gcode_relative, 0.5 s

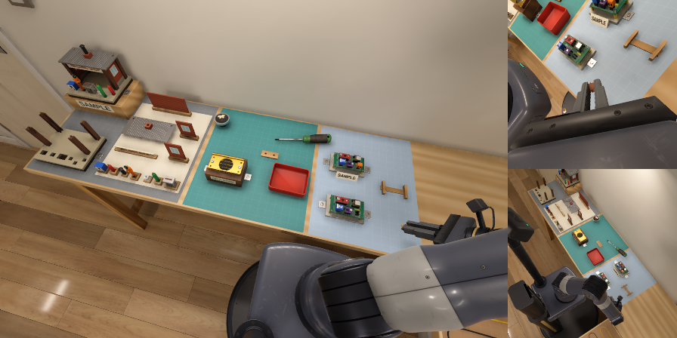R 284 -193 81, 31 62 -72, 80 -57 -15, 11. Base. Head 14 60. Camera 5 168 706, 49 12 -86, 24 -97 0

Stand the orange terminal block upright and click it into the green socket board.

G91 G1 X4.4 Y-7.1 Z5.2 A4.4 B15.0 C-26.1 S0.0
